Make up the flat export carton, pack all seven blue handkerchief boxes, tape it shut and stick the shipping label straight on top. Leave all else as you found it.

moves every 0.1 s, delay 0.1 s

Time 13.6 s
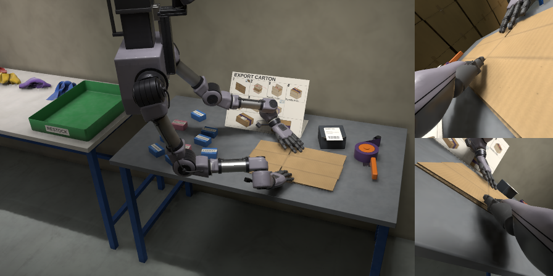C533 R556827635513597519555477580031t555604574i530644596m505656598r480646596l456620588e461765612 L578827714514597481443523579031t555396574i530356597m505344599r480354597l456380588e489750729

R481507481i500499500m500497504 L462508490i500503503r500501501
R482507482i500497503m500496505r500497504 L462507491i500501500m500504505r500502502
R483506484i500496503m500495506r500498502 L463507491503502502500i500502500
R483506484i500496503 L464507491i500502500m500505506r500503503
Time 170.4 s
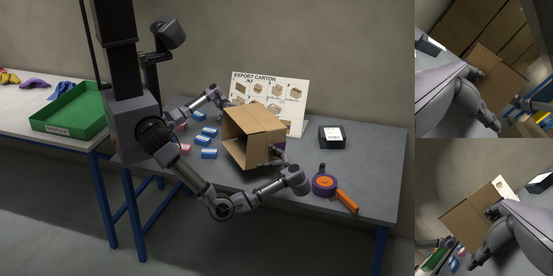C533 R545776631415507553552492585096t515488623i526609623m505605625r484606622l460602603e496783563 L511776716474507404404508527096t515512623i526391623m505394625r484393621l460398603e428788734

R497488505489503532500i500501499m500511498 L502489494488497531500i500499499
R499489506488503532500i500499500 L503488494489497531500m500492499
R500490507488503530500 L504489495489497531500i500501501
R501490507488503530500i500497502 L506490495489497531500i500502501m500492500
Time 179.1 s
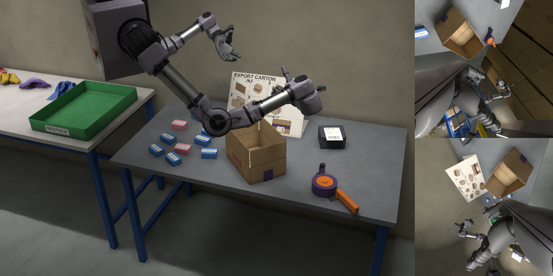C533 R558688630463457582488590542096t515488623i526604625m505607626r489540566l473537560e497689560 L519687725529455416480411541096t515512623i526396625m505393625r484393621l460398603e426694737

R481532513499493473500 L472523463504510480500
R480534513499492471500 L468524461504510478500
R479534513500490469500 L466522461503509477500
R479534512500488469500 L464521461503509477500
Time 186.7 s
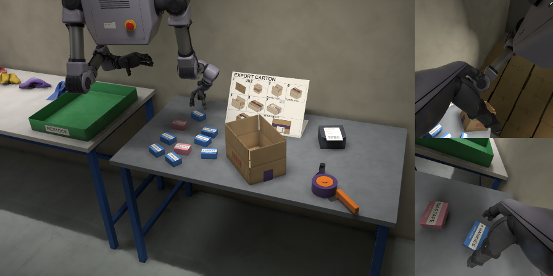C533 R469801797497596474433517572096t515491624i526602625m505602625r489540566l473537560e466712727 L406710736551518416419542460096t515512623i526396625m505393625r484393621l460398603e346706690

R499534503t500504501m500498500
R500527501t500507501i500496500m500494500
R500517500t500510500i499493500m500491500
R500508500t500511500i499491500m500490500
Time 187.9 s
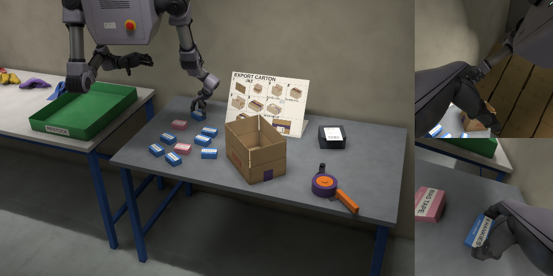C533 R469814798496596474433517572070t514507624i525592626m505592625r489540563l473537557e468708742 L406709736551518416419542460096t515512623i526396625m505393625r484393621l460398603e346706690

R500491500t503526497i499487500m500485498r500500497l500500498
R500476500t503522498i499489500m500487499r500500497l500500498
R500463499t502519499i499490500m500488499l500500498
R500461499t502517499i499491500m500490499r500501498l500501498
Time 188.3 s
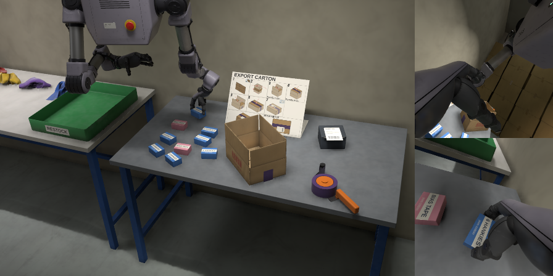C533 R469808798497597474433517572071t515506624i525592626m505592625r489540559l473537555e467710736 L406709736551518416419542460096t515512623i526396625m505393625r484393621l460398603e346706690

R500468500t501516499i499492500r500501498l500501498
R500482501t501515500l500501498
R500493500r500501499
Ri499493501l500501499
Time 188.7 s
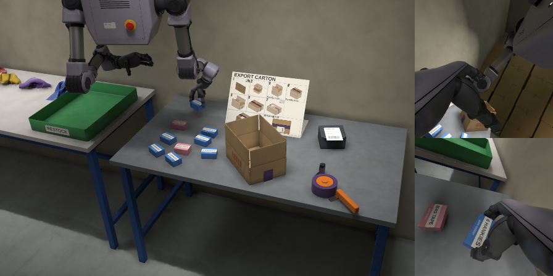C533 R469797798497597474433517572072t515505624i525592625m505591625r488541557l473539552e465713726 L406709736551518416419542460096t515512623i526396625m505393625r484393621l460398603e346706690

Rt501519499i499492501m500489499r500502499
Rt501524498i499489501m500487499l500501499 B499499499
Rt501528497i499487500m500485498l500501499 B492495491
Ri499486500 B479487477
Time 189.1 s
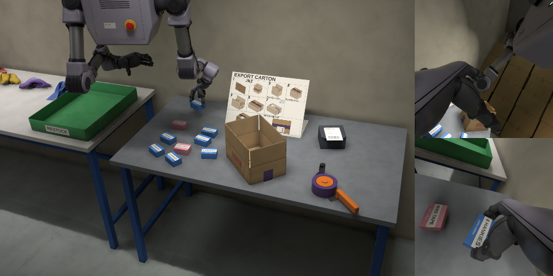C533 R469797798496596474433517572071t515505624i525592626m505591625r488543556l472540551e465713726 L406709736550518416418542461096t515512623i526396625m505393625r484393621l460398603e346706690

Ri499487500 B465478461
Rt502525498m500485499 B457473452
Rt502522498i499489500m500486499 B456472451
R499500501t502521499i499490501m500487499 B462476458
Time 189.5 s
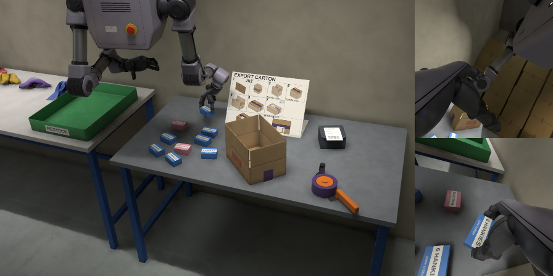C533 R485797774494596474441517579070t515506624i525591626m505591625r488543556l472540551e472713708 L416709720541518411415542470096t515512623i526396625m505393625r484393621l460398603e349706683

Rt502520499m500488499 B475484472
Rt502518499i499491500m500489499
Rt502520499i499490500m500488499
Rt502524498i499489500m500486498
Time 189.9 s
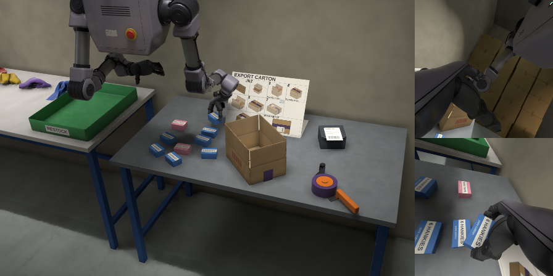C533 R493797759492596475447517583071t515505624i525592626m505591625r488543556l472540551e477713689 L421710710535518408413542476096t515512623i526396625m505393625r484393621l460398603e353706675

Rt501523499m500487499
Rt501522499
Ri499490501
hold
Rt502524498i499489500
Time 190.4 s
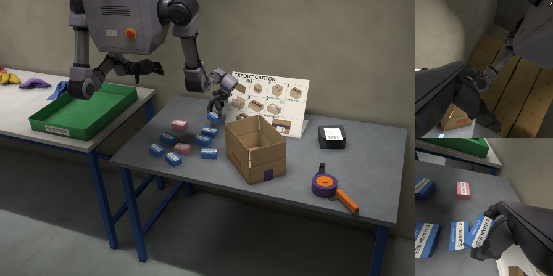C533 R492797760492596475447517583071t515505624i525592626m505591625r488543556l472540551e476713690 L420709711535518408413542475096t515512623i526396625m505393625r484393621l460398603e352706676

Rt502527497i499487500m500485498
Rt502528497i499486500m500484498
Rt502527497i499487500
R503497494501498500500t502525497m500485498
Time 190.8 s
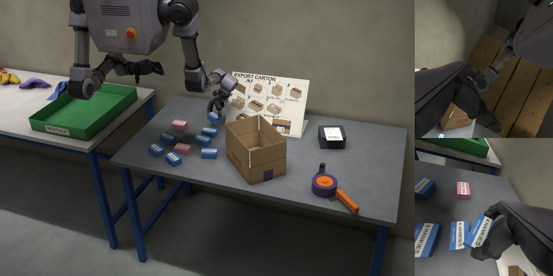C533 R492797760492596475447517583070t515506624i525591626m505591625r488543556l472540551e476713690 L420709710535518408413542475096t515512623i526396625m505393625r484393621l460398603e352706675

R507494485502496500500t501523498i499488500m500486498
R514488471503491499500t501521499i499489501m500488499
R519482461505487498500t501519499i499491500m500490499
R522474456507483498500t501517499i500492500m500491499
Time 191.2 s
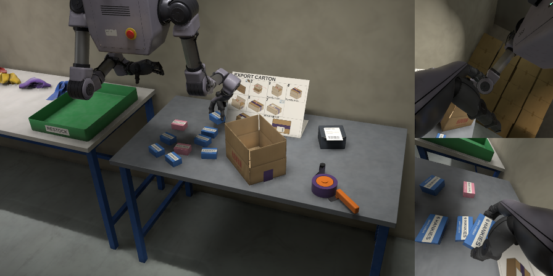C533 R496793752495597478440515578071t515505624i525591626m505591625r488543556l472540551e478713684 L420709711535518408413542475096t515512623i526396625m505393625r484393621l460398603e352706675

R522468456507480498500m500490499
R522462458508476498500t501516500
R521460461508473497500t501515500i500492501
R520458462507470497500i500493501m500491500
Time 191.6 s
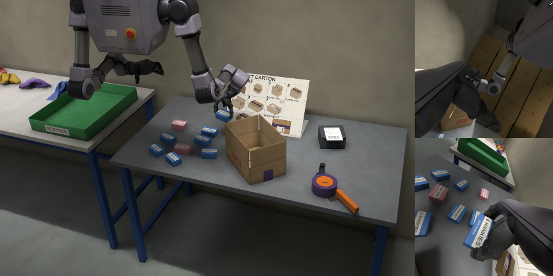C533 R507777733506599491416510554072t515505624i525592625m505591625r488543556l472540551e491710658 L420709710535518408413542475096t515512623i526396625m505393625r484393621l460398603e352706675

R519458462506469497500t501518500i500492501m500490500
R520459459505468497500t502523499i499490501m500487499
R521464456503468497500t502527497i499487500m500485498
R521473454500470498500t502531496i499484500m500483497
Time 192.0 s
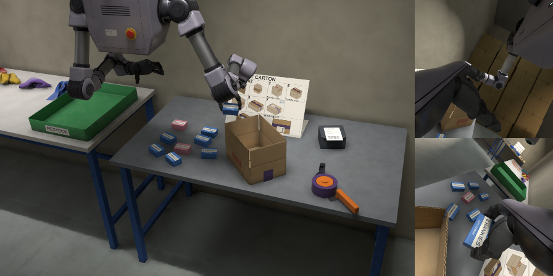C533 R514763720512599502402511519071t515506625i525592626m505592626r488543556l472540551e505702645 L420709710535518408413542475096t515512623i526396625m505393625r484393621l460398603e352706676

R522480451497473498500t502531496i499484500m500482497
R524488447495477498500t502529497i499485500m500483498
R525496446493482498500t502526497i499487500m500485498
R525501445492486497500t502524497i499488500m500486498
